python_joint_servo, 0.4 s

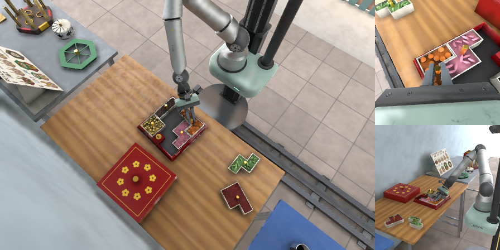R joints 65 47 60 137 -144 -6 -115, 451 56 60, 35 60 -72, 86 -50 0, 13. Torso joints 445. Base. Camera 835 353 1141, -30 -25 -92, -65 76 0
arm.servo_j([1.141, 0.818, 1.053, 2.390, -2.505, -0.103, -2.002])
arm.gripper.move(0.013)
torso.move(0.445)
base.move(0.000, 0.000, 0.000)

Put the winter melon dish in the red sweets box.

arm.servo_j([1.148, 0.766, 1.075, 2.393, -2.462, -0.137, -2.003])
arm.gripper.move(0.026)
